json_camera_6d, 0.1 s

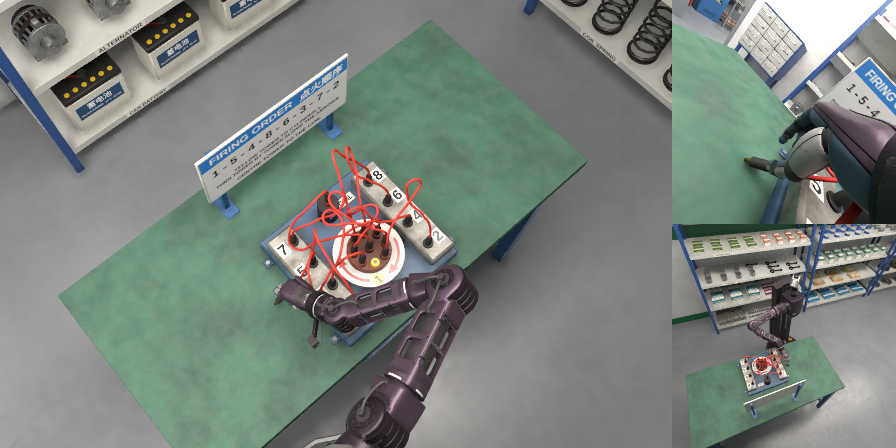R -122 177 1722, -29 15 94, -77 -62 -14, 15, tips 13 20 105, 13 58 105, 5 37 62, -8 34 55, -18 33 50. Base. Camera 1744, 1 -38 -93
{"arm": {"position": [-0.122, 0.177, 1.722], "rotation": [-0.560, 0.772, -0.301, -0.774, -0.617, -0.141], "gripper": 0.015, "thumb": [0.013, 0.020, 0.105], "index": [0.013, 0.058, 0.105], "middle": [0.005, 0.037, 0.062], "ring": [-0.008, 0.034, 0.055], "little": [-0.018, 0.033, 0.050]}, "base": [0.000, 0.000, 0.000]}

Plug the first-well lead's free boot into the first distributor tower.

{"arm": {"position": [-0.123, 0.178, 1.736], "rotation": [-0.575, 0.758, -0.308, -0.761, -0.634, -0.138], "gripper": 0.015, "thumb": [0.013, 0.020, 0.105], "index": [0.013, 0.058, 0.105], "middle": [0.005, 0.037, 0.062], "ring": [-0.008, 0.034, 0.056], "little": [-0.018, 0.033, 0.049]}, "base": [0.000, 0.000, 0.000]}
